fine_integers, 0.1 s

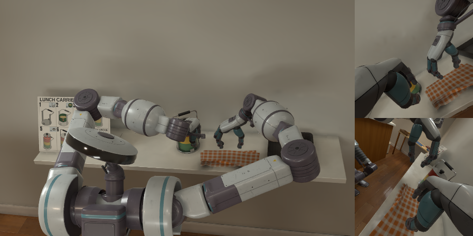R 640 -391 88, 0 0 -100, 8 100 0, 65, tips 21 15 153, 30 100 155, 5 101 154. L 580 -238 166, 26 -3 -97, -96 7 -26, 30, tips 22 -33 154, 30 -83 155, 6 -83 155. Base. Camera -809 -496 1270, 80 19 -57, 15 -98 -12
64042,-39116,8782,-1243,-31386,-46,6464,2118,1546,15291,3002,10039,15466,545,10060,15426,57972,-23769,16614,-20091,21664,-2923,3038,2169,-3254,15361,2990,-8319,15488,581,-8345,15476,0,0,0

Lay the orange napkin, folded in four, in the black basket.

64042,-39116,8382,-1244,-31389,-45,6427,2122,1539,15291,2995,9978,15465,550,10017,15421,57961,-23773,16621,-20090,21663,-2923,3065,2176,-3229,15365,2987,-8325,15486,585,-8356,15483,-5,1,-1
